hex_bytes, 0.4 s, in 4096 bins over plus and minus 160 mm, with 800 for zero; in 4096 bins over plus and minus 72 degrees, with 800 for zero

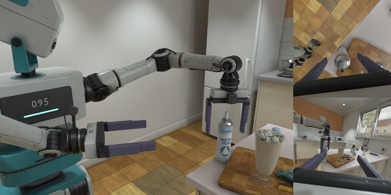R -6 292 592, 98 0 18, 18 0 -98, 128. L 303 396 828, 0 100 0, 100 0 0, 125. Camera 533, -1 30 96, 100 2 0

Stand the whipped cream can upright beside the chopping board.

8008008008008008000087FE7FD7B3800800800005
